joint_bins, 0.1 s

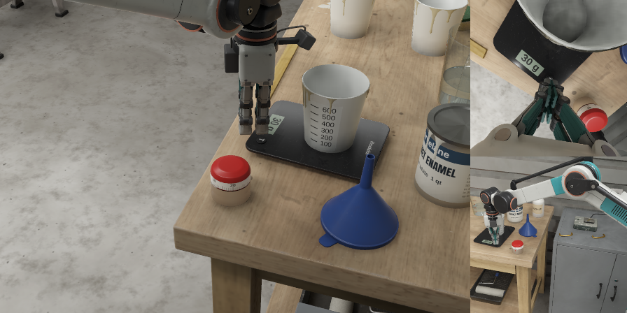R joints -29 69 116 0 90 48, 762 410 58, 0 0 -100, -32 -95 0, 1. Torso joints 231. Camera 427 -321 620, 30 73 -62, 92 -38 0

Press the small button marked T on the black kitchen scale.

128 129 129 128 128 128 0 128
